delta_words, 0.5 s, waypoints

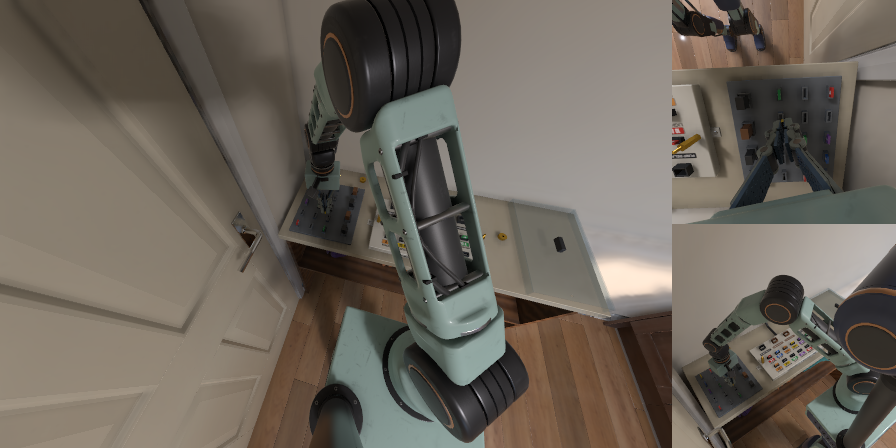R -36 615 461, 0 100 0, -100 0 4, 3. Base. Camera 701, 0 84 54, 100 0 0

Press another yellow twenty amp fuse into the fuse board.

R right 147 up 3 near 51 ccw 42 close 3 B500500500
